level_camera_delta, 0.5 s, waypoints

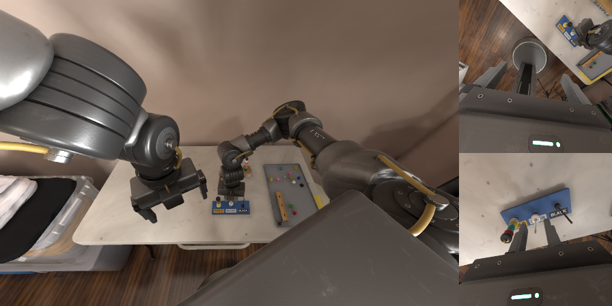R 7 677 336, 0 100 0, 100 0 -9, 34. L -117 350 160, 0 100 0, 88 0 47, 110. Base. Camera 780, 0 73 68, 100 0 0

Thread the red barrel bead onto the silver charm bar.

R556445495499500500494 L500499500 B500500500
